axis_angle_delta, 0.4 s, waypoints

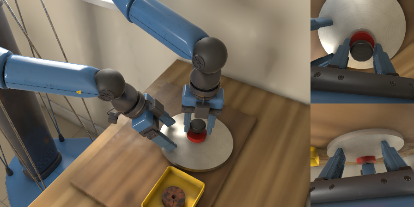R 521 26 42, 57 31 -76, -48 88 0, 75. L 585 63 68, 0 0 -100, 93 36 0, 48. Base. Camera 726 -430 627, -35 64 -69, 88 48 0

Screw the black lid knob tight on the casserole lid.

right position: 0.0 0.0 -0.7; rotation: -0.61 0.79 -0.04 0.7; gripper: 7.5
left position: 0.1 0.0 -0.1; rotation: 0.00 0.01 1.00 51.4
base: 0.0 0.0 0.0
